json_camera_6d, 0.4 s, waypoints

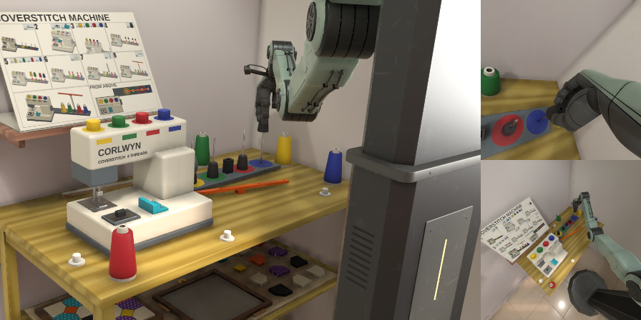R 77 -139 1846, -6 95 30, -9 -30 95, 22, tips 19 34 148, 31 74 150, 8 76 150, -14 52 67. Base. Camera 615, 6 -95 -31
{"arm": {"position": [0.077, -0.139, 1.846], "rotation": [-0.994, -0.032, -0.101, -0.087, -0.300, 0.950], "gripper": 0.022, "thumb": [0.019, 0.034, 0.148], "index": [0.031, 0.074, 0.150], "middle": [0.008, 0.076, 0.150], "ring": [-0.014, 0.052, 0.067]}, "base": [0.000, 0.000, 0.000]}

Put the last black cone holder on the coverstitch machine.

{"arm": {"position": [0.072, -0.081, 1.865], "rotation": [-0.994, -0.032, -0.101, -0.087, -0.301, 0.950], "gripper": 0.007, "thumb": [0.020, 0.049, 0.144], "index": [0.030, 0.067, 0.148], "middle": [0.008, 0.067, 0.147], "ring": [-0.014, 0.052, 0.067]}, "base": [0.000, 0.000, 0.000]}
